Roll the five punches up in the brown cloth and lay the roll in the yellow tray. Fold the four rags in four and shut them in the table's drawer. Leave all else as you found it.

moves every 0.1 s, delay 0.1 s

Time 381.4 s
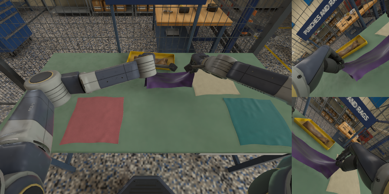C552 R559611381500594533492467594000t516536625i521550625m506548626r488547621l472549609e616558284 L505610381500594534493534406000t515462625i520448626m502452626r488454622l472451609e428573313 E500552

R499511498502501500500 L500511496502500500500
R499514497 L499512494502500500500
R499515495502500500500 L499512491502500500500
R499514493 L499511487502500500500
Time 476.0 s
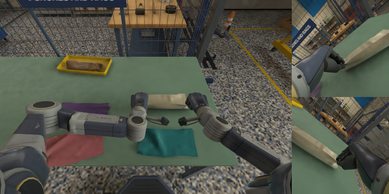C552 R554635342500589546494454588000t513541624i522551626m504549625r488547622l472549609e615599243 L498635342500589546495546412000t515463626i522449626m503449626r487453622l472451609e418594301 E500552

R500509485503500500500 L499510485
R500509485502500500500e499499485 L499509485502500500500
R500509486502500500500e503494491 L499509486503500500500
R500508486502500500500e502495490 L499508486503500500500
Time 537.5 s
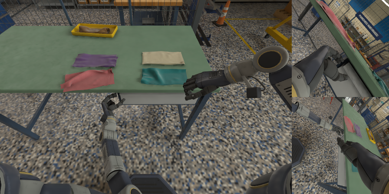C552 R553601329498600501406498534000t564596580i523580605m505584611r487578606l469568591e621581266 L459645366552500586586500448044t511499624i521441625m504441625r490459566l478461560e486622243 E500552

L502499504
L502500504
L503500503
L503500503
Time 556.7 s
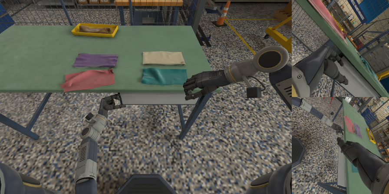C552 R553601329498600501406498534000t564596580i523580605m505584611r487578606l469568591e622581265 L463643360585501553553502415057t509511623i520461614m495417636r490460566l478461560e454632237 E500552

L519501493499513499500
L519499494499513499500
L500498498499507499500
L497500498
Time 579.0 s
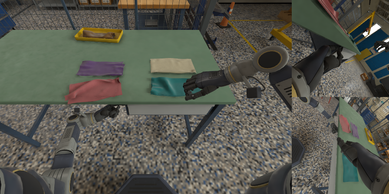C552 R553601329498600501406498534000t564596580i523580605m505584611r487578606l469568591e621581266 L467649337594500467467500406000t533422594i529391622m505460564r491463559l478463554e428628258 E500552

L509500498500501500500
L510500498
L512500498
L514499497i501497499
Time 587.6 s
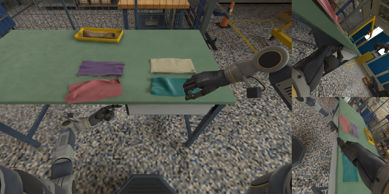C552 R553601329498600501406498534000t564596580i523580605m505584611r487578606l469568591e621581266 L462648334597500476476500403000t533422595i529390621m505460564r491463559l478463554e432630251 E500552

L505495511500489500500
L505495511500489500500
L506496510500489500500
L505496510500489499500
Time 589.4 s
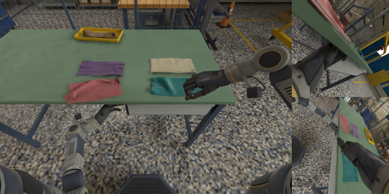C552 R553601329498600501406498534000t564596580i523580605m505584611r487578606l469568591e621581265 L467645343600499505505498400021t542393575i527360600m504355610r483360603l459385593e443632243 E500552

Lt515513505i493521517m499521512r500502502l499497497
Lt511527512i490554530m499569514r502550521l503522513
Lt502540513i492581523m501595480r506592501l511558511
Lt488549505i497568509m503573456r507590462l518575480
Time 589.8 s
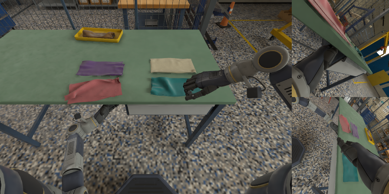C552 R553601328498600501406498534000t564596580i523580605m505584611r487578606l469568591e621581264 L467646343600497506506496400000t540404581i518393623m503402626r484387619l460394598e442632243 E500552

Lt484544499i501543497m502533454r504551446l515555462
Lt482533498l510522465
Lt489513498i500504499
Lt493503499m500501498r500500497l501501494
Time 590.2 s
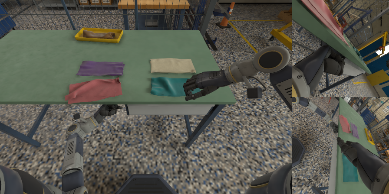C552 R553601329498600501406498534000t564596580i523580605m505584611r487578606l469568591e621581266 L466644344600499506506500400000t522455581i518452625m506456575r490460567l477462564e442632244 E500552

Lt498500499l500500496
L501500501i500501500l500499496
L502500502
L502500503t500501500
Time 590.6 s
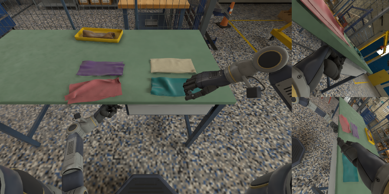C552 R553601329498600501406498534000t564596580i523580605m505584611r487578606l469568591e621581266 L467644344600500506506500400000t521455580i517452625m506456575r490460566l477461560e442632244 E500552

L501499504
L501499504
L501500504
L502500504
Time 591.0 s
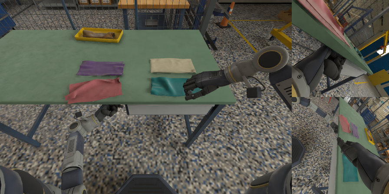C552 R553601329498600501406498534000t564596580i523580605m505584611r487578606l469568591e621581266 L468644346600500506506500400000t521456580i517453624m506456575r490460566l477461559e440631245 E500552

L502499504
L501499504
L501499504
L501499504
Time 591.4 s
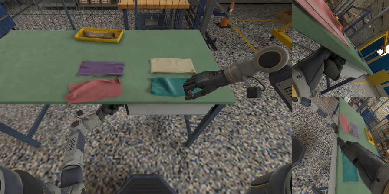C552 R553601329498600501406498534000t564596580i523580605m505584611r487578606l469568591e621581266 L468644349600500506506500400000t521456580i517453624m506456575r490460566l477461559e439631247 E500552

L501499503
L501500502
L501500501
hold
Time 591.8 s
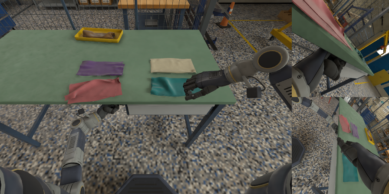C552 R553601329498600501406498534000t564596580i523580605m505584611r487578606l469568591e621581266 L469644350600500506506500400000t521456580i517453624m506456575r490460566l477461559e438631248 E500552

hold
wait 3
L501499500
L502499501
L503499501
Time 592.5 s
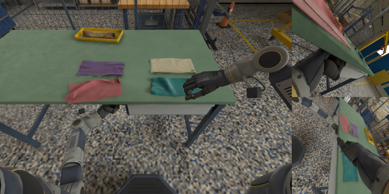C552 R553601329498600501406498534000t564596580i523580605m505584611r487578606l469568591e621581266 L470644351600500506506500400000t521456580i517453624m506456575r490460566l477461559e438631248 E500552

L504500500
L504500500
L504499500
L503499500
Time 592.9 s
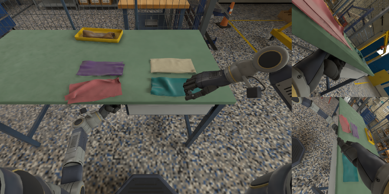C552 R553601329498600501406498534000t564596580i523580605m505584611r487578606l469568591e621581266 L472644351600500506506500400000t521456580i518454624m506456575r490460566l477461559e438631248 E500552

L503499499
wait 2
L501500499i499497501
hold
Li499496501
L502500499
L504500499
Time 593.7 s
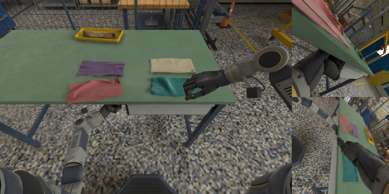C552 R553601329498600501406498534000t564596580i523580605m505584611r487578606l469568591e621581266 L472644351600500506506500400000t521456580i518456623m506456575r490460566l477461559e439631248 E500552

L505500498i499496502
L507500497
L508500497
L510500497i499495502
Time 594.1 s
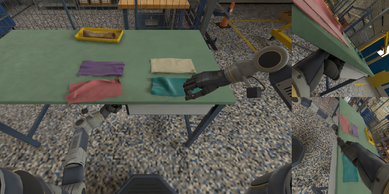C552 R553601329498600501406498534000t564596580i523580605m505584611r487578606l469568591e621581266 L473644351600499507507500400000t521456580i518456623m506456575r490460566l477461559e440631247 E500552

L511500496i499494502
L513500495i499492502
L514500495i498491503
L515500495i499492502
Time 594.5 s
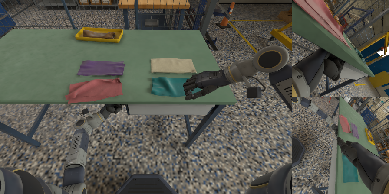C552 R553601329498600501406498534000t564596580i523580605m505584611r487578606l469568591e622581266 L474644350600499508508500400000t521456580i518455623m506456575r490460566l477461559e441631247 E500552

Li499492502
Li499491502
hold
Li498488503
Li498487503
L516500495
L517500494i498489503
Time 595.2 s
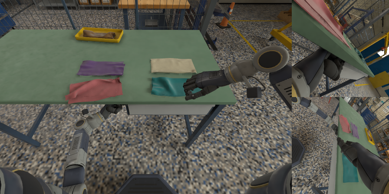C552 R553601329498600501406498534000t564596580i523580605m505584611r487578606l469568591e622581266 L474644350600499508508500400000t521457580i518455624m506456575r490460566l477461559e441631246 E500552

L517500494i498489503
L518500493i498488503
L519500492
L520500492i498488503
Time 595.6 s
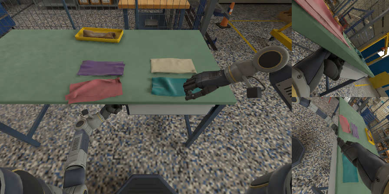C552 R554601329498600501406498534000t564596580i523580605m505584611r487578606l469568591e622581265 L474644349600499509509500400000t521456580i517452624m506456575r490460566l477461559e443632245 E500552

Li498490503
hold
hold
hold
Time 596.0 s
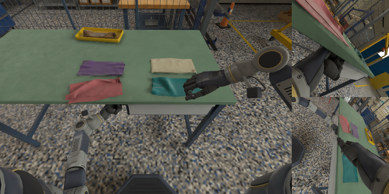C552 R554601329498600501406498534000t564596580i523580605m505584611r487578606l469568591e622581265 L474644349600499509509500400000t521456580i517450625m506456575r490460566l477461559e443632245 E500552

L521501493i498489502
L521501491
L522501491
L522501491i499495502
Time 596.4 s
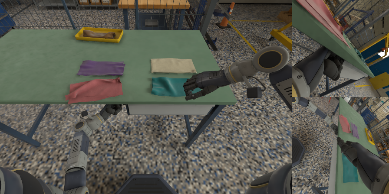C552 R554601329498600501406498534000t564596580i523580605m505584611r487578606l469568591e622581266 L473644348600499510510500400000t521456580i516446625m506456575r490460566l477461559e444632244 E500552

Li499497501
hold
hold
L523501492i500499500
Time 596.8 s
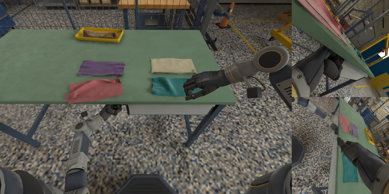C552 R554601329498600501406498534000t564596580i523580605m505584611r487578606l469568591e622581265 L473644348599499510510500401000t521456580i516445626m506456575r490460566l477461559e445632243 E500552

L523501491i500501500
L523501490i500503500
L523502490i501505499
L524502491i501506498
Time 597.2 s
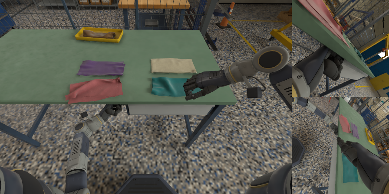C552 R554601329498600501406498534000t564596580i523580605m505584611r487578606l469568591e622581265 L473644347599499510511500401000t521456580i516443627m506456575r490460566l477461559e446632242 E500552

hold
Li501509497
Li502511497
Li502513496
L524502490i502515495
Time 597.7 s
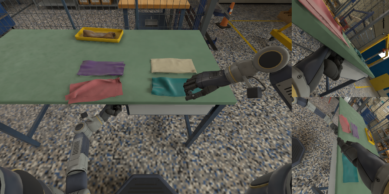C552 R554601329498600501406498534000t564596580i523580605m505584611r487578606l469568591e622581265 L473644347599499511511500401000t521456580i516444627m506456575r490460566l477461559e446632242 E500552

L524501489i502515495
L524502488i503516494
L524501488i503518494
L524501489
